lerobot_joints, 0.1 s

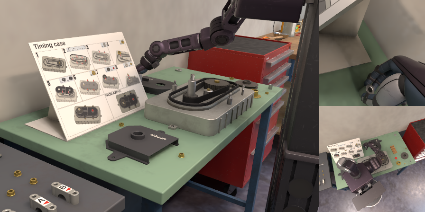R joints 21 35 -24 58 58 -37 -26, 523 -315 22, 0 1 -100, 97 26 0, 10, tips 13 29 104, 20 51 105, 5 51 105, -9 35 48, -18 34 44. Torso joints 883. Base. Camera 41 1000 455, 25 -91 -33, -96 -29 7
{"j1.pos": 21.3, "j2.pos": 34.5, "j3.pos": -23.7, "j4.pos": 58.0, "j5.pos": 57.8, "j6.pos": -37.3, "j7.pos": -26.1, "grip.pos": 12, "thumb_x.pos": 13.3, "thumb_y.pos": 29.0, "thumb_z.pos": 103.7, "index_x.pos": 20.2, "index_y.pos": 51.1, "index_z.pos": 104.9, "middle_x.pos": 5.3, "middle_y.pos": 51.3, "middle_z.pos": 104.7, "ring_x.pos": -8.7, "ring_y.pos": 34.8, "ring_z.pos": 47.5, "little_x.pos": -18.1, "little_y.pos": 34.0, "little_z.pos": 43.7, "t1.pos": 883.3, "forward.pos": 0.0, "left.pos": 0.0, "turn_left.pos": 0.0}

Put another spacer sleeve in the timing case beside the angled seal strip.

{"j1.pos": 16.8, "j2.pos": 39.1, "j3.pos": -22.3, "j4.pos": 67.2, "j5.pos": 57.5, "j6.pos": -39.9, "j7.pos": -22.1, "grip.pos": 0, "thumb_x.pos": 14.0, "thumb_y.pos": 41.5, "thumb_z.pos": 99.3, "index_x.pos": 18.8, "index_y.pos": 43.8, "index_z.pos": 102.9, "middle_x.pos": 5.1, "middle_y.pos": 44.5, "middle_z.pos": 101.6, "ring_x.pos": -8.8, "ring_y.pos": 35.0, "ring_z.pos": 47.2, "little_x.pos": -18.1, "little_y.pos": 35.0, "little_z.pos": 42.7, "t1.pos": 883.4, "forward.pos": 0.0, "left.pos": 0.0, "turn_left.pos": 0.0}
